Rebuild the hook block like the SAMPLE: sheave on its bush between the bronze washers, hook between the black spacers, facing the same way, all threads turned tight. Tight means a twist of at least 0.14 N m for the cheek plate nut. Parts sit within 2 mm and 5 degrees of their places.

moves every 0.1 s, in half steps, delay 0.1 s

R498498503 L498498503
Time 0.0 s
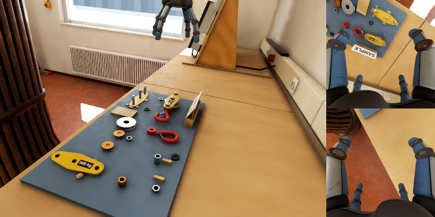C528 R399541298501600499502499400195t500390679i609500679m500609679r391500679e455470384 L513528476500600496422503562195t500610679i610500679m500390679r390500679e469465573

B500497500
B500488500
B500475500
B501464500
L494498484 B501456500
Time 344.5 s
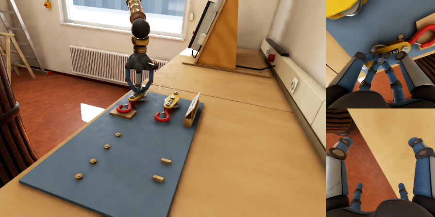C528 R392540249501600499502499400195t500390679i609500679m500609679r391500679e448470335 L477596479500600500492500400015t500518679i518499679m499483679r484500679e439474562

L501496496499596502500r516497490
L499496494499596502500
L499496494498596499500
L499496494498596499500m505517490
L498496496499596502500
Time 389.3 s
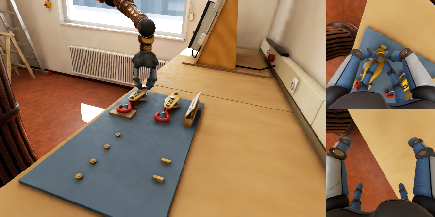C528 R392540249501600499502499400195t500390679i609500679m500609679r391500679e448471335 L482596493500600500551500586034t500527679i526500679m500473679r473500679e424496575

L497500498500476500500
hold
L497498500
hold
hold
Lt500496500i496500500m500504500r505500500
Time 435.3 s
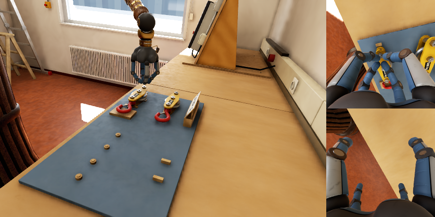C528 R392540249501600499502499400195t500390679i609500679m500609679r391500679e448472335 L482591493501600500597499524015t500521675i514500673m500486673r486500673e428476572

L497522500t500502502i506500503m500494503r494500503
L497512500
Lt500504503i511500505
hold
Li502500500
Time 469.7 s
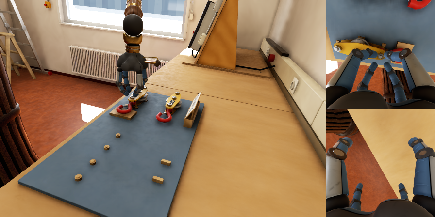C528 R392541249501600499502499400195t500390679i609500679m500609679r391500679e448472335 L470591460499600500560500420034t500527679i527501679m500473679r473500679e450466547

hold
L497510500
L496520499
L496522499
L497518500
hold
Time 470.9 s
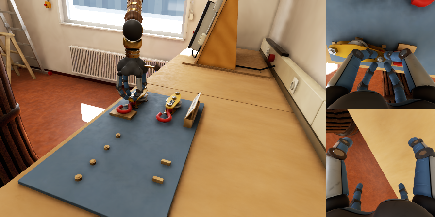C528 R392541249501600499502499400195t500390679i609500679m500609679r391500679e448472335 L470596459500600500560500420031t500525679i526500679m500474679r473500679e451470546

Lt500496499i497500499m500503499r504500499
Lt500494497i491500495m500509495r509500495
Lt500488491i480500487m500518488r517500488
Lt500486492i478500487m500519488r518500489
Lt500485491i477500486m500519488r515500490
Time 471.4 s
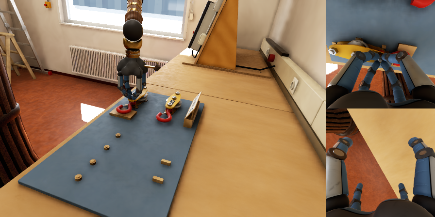C528 R392541249501600499502499400195t500390679i609500679m500609679r391500679e448472335 L471596459500600500560500420010t500516677i517500677m500486675r488500674e451470546

Lt500494497i484499491m500514492r512500493
L496504499500498500500t500494496i483499490m500515491r513500492
Lt500493495i482499489m500516490r514500491
Lt500492495i481499488m500517489r515500490
Li480499487m500518488r516499489
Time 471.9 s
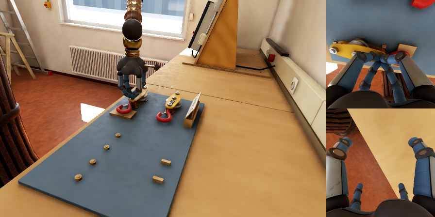C528 R392541249501600499502499400195t500390679i609500679m500609679r391500679e448472335 L470595460500600500561500421005t500512674i515501676m500487675r488501674e451470546

Lt500490494i479499486r517499489
Li478499486m500520487r518499489
Lt500489493i477499485m500521486r519499487
L496508499t500488493i476499484m500522485r520499487
L496512499t500488492i475499483m500522484r521499486
L496514499
L496518499
L496522499
L496526499499506502500
L496526499499530502500
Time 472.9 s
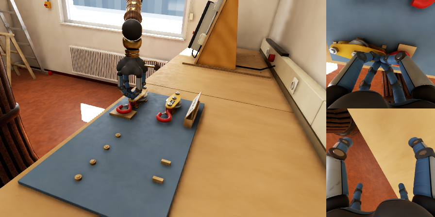C528 R392541249501600499502499400195t500390679i609500679m500609679r391500679e448472335 L470595459501600500560500420005t500511674i515501676m500487675r488500674e451470546

L496526499499554502500
L496526499499566502500
L496526499499564502500
L496526499499542502500
hold
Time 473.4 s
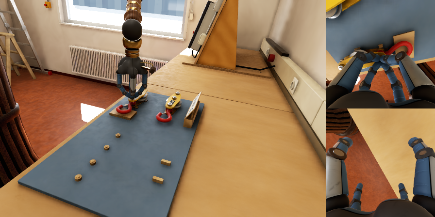C528 R392541249501600499502499400195t500390679i609500679m500609679r391500679e448472336 L471596459501600500516500401005t500511674i514499675m498486675r488501674e452468544

hold
hold
L494526501499524502500
L494526501499544502500
L494526501499532502500
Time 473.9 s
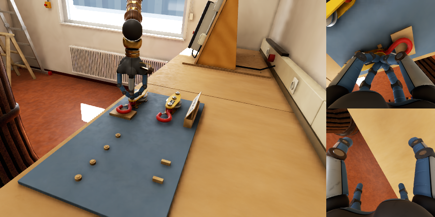C528 R392541249501600499502499400195t500390679i609500679m500609679r391500679e448472335 L471596459500600500501500400005t500511674i513498675m497486675r488501674e452467544

hold
hold
L494526498499524502500
L494526498499544502500
L494526501499532502500e510510485
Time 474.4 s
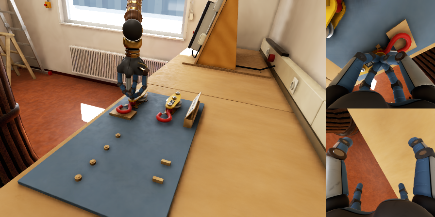C528 R392541249501600499502499400195t500390679i609500679m500609679r391500679e448472335 L471596459500600500481500402005t500511674i513498675m497486675r488502674e452466543

Le509514491
hold
hold
L494526501499526502500
L493526500499546502500
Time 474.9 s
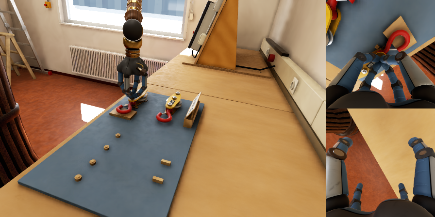C528 R392541249501600499502499400195t500390679i609500679m500609679r391500679e448472335 L471596459500600500470500405005t500511674i513497675m496486675r487502674e452464543

L493526500500534500500
hold
L494526501499504502500
hold
hold
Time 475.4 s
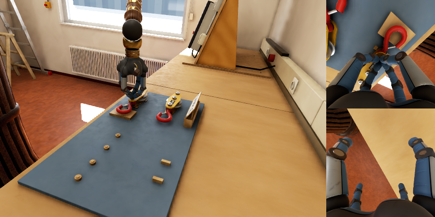C528 R392541249501600499502499400195t500390679i609500679m500609679r391500679e448472335 L471596459500600500452500412005t500510673i514495675m494486675r487503675e453463541

L494520501t500490494i477504485m504523485r521497486
L494512501t500496497i485504490m504515490r514497491
L494506501t500507503i501504499m504500499r499497500
L494502501t500515505i512504503m504489503r488497504
L494500501t500516506i514504504m504486505r485497505
Lt500513504i515504504m505484505
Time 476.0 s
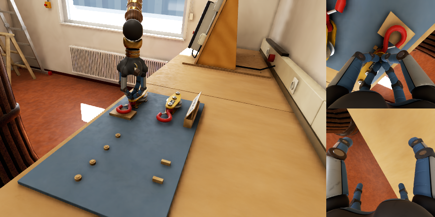C528 R392541249501600499502499400195t500390679i609500679m500609679r391500679e448472335 L470596459500600500452500412018t500520677i518498676m497482675r482501676e452463542

Lt500504501i507502502m503492502r494499501
Li502501500m502498500r499500500
Li499500500m500502500
Lm500502500
Lt500497500i497500500m500503500r502500500
Lt500492500i492500500m500507500r508500500
L499500502t500488500i488500500m500512500r512500500
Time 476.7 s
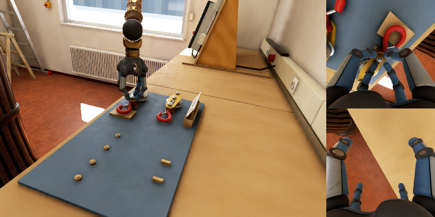C528 R392540249501600499502499400195t500390679i609500679m500609679r391500679e448472335 L470596459500600500452499412034t500527679i527500679m500473679r474500679e452463542

Lt500496500i496500500m500504500r504500500
Lt500494497i490500495m500511495r510500495
Lt500489493i481499488m500519488r517500489
Lt500482489i472500482m500528482r526500483
Lt500488493i480500488m500519488r516499490
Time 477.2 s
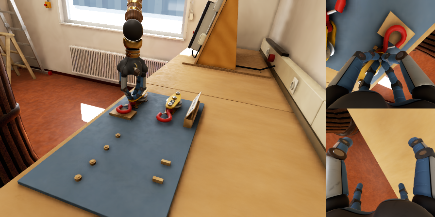C528 R392540249501600499502499400195t500390679i609500679m500609679r391500679e448472335 L471596460500600500452499412011t500515677i517500677m500484677r486500676e452463542

Lt500492495i483500490m500516490
Lt500492495i482500489m500517489r516499490
Li481500488m500518488r518499489
Lt500491494i480500487m500519487r519500488
L494508501t500490494i479500486m500520486r520500487
L496512502t500490493i478500485m500521485r520500486
L496516502t500489493i477500485m500522485r521500486
L496520502t500488492i476500484m500523484r522499484
L496524502
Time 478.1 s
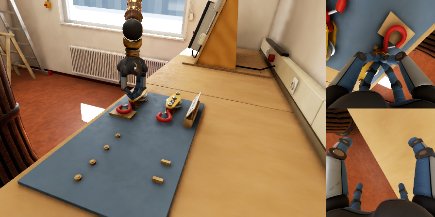C528 R392541249501600499502499400195t500390679i609500679m500609679r391500679e448472335 L471595460500600500452500412004t500511674i514500676m500487675r487501675e452463542

L496528502
L496530502
L496534502499506502500
L496534502499538502500
L496534502500566503500
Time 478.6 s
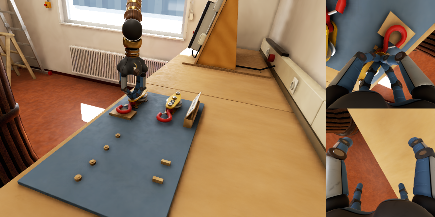C528 R392541249501600499502499400195t500390679i609500679m500609679r391500679e448472335 L471595460501600500450500413004t500511674i514500676m500487675r487501675e452463542

L494534501500550503500
hold
L495534504
L495534504498502503500
hold
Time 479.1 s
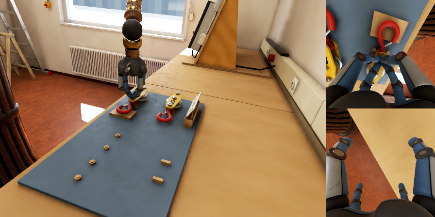C528 R392541248501600499502499400195t500390679i609500679m500609679r391500679e448472336 L471595459501600500425501433003t500510673i514496675m496487675r486503675e453462540

hold
L495534504499524502500
L495534504499544502500
L495534504499532502500
hold
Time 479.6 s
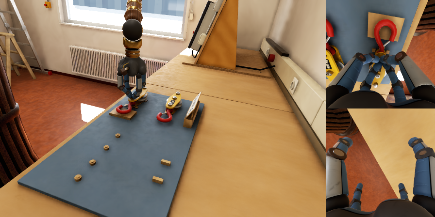C528 R392541248501600499502499400195t500390679i609500679m500609679r391500679e448472336 L471596459500600500415500447004t500510674i513495675m495487675r486504675e453461540

hold
L495526504t500489493i478504485m504524484r524496485
L495518504t500495497i485504491m504516490r516496491
L495508504t500507502i501504499m504500499r500496499
L495502504t500515505i512504503m504488503r489496503
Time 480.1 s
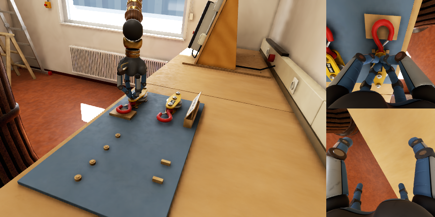C528 R392541248501600499502499400195t500390679i609500679m500609679r391500679e448472335 L471595459500600500413500450004t500510674i513494675m494486675r486505675e453461540

L495500504t500517506i515504504m504486504r486496505
Lt500512504i516505505m505484505r486497505
Lt500504501i508503503m502493502r494499502
L497500500i502502501m501498501
Li499500500m500501500
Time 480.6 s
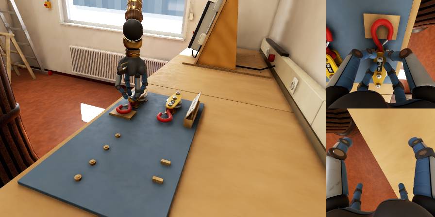C528 R392540249501600499502499400195t500390679i609500679m500609679r391500679e448472335 L470595460499600500413499451036t500527679i528500679m500472679r473500679e453461540

hold
Lt500503500i502500500m500498500r497500500
Lt500508500i508500500m500492500r492500500
Lt500512500i512500500m500488500r488500500
Lt500510500
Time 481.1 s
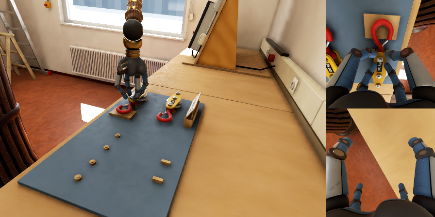C528 R392540249501600499502499400195t500390679i609500679m500609679r391500679e448472335 L470596460499600500413499451043t500532679i531500679m500469679r469500679e453461540

hold
hold
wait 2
L497498500
L497486500e495512514
L497468500e488518528
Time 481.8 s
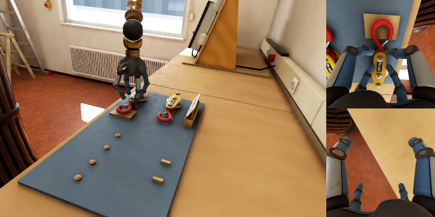C528 R392540249501600499502499400195t500390679i609500679m500609679r391500679e448472335 L470595459499600500413499451059t500540679i540500679m500461679r461500679e453461540

L499448502
L501432506500500497500e479468517
L510422514500502490500e466478538
L522422525499500480500e458480546
L532434537501500471500e454492551
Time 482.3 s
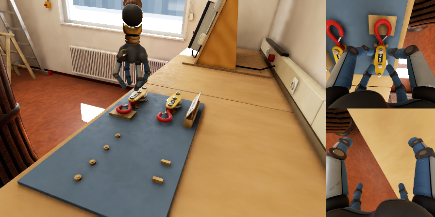C528 R392541249501600499502499400195t500390679i609500679m500609679r391500679e448472335 L472580461503600500413503451059t500540679i540500679m500461679r461500679e446457549

L539448545501500467500e456498549
L543456547502500465500e457502548
L542456544501500464500e456520552
L539456545501500464500e455520547
L541454546501500464500e455506539
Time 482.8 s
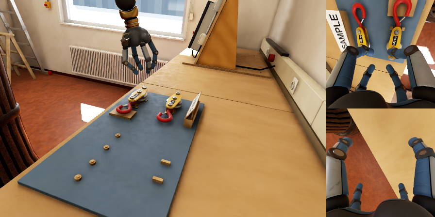C528 R392541249501600499502499400195t500390679i609500679m500609679r391500679e448472335 L484565472533595500417529451060t500540679i540500679m500461679r461500679e432456563

L542454544502500462500e458498532
L541456543501500464500e459502530
L536460540501500467500
L531466536502500470500
L524474529502500477500
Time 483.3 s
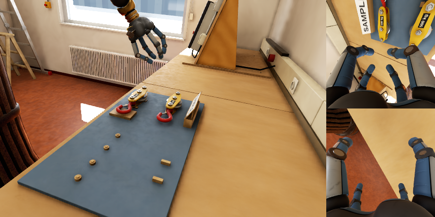C528 R392540249501600499502499400195t500390679i609500679m500609679r391500679e448472335 L496552484561579501431554452060t500540679i540500679m500461679r461500679e419456574

L515482518500498486500
L507490507
hold
L498498499501500498500
hold
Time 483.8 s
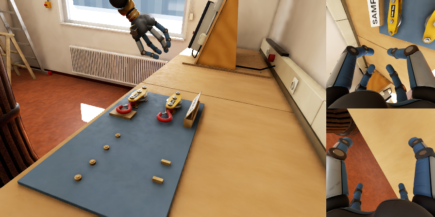C528 R392540249501600499502499400195t500390679i609500679m500609679r391500679e448472335 L501548489570571502438562452060t500540679i540500679m500461679r461500679e415458577

hold
hold
hold
hold
hold
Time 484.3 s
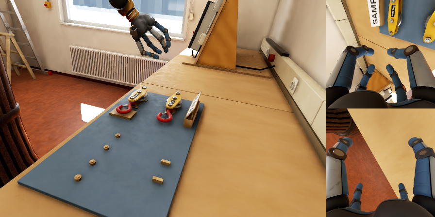C528 R392540249501600499502499400195t500390679i609500679m500609679r391500679e448472335 L501548489570571502439563452060t500540679i540500679m500461679r461500679e415458577

hold
hold
hold
hold
hold
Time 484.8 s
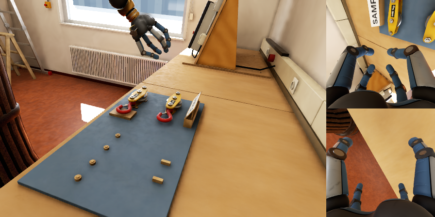C528 R392540249501600499502499400195t500390679i609500679m500609679r391500679e448472335 L501548489570571502439563452060t500540679i540500679m500461679r461500679e415458577

done
